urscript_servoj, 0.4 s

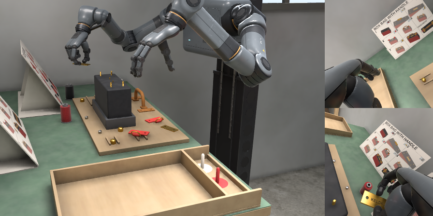R joints 33 48 -18 110 56 -83 22, 608 -207 211, -7 9 -99, 94 35 -4, 10, tips 17 27 108, 25 62 109, 6 45 65, -14 42 57. L joints 35 45 0 106 47 -97 14, 616 327 291, 0 0 -100, -99 17 0, 96, tips 17 13 122, 29 -106 123, 6 -107 125, -18 -107 121. Torso joints 694. Base. Camera 1210 1171 519, -57 -76 -32, -80 59 1
servoj([0.5811, 0.8376, -0.3171, 1.9262, 0.9762, -1.4436, 0.3912]) # right
rq_move(228) # right
set_thumb([0.017, 0.027, 0.108]) # right
set_index([0.025, 0.062, 0.109]) # right
set_middle([0.006, 0.045, 0.065]) # right
set_ring([-0.014, 0.042, 0.057]) # right
servoj([0.6114, 0.7779, -0.0006, 1.8523, 0.8284, -1.6983, 0.2393]) # left
rq_move(0) # left
set_thumb([0.017, 0.013, 0.122]) # left
set_index([0.029, -0.106, 0.123]) # left
set_middle([0.006, -0.107, 0.125]) # left
set_ring([-0.018, -0.107, 0.121]) # left
set_torso([0.694])
set_base([0.000, 0.000, 0.0000])

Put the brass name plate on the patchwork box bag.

servoj([0.6498, 0.7073, -0.5294, 2.0875, 0.5553, -1.7195, 1.1113]) # right
rq_move(255) # right
set_thumb([0.018, 0.035, 0.105]) # right
set_index([0.024, 0.053, 0.104]) # right
set_middle([0.006, 0.045, 0.064]) # right
set_ring([-0.013, 0.042, 0.057]) # right
servoj([0.6111, 0.7780, -0.0004, 1.8516, 0.8283, -1.6973, 0.2386]) # left
set_base([0.000, 0.000, -0.0002])
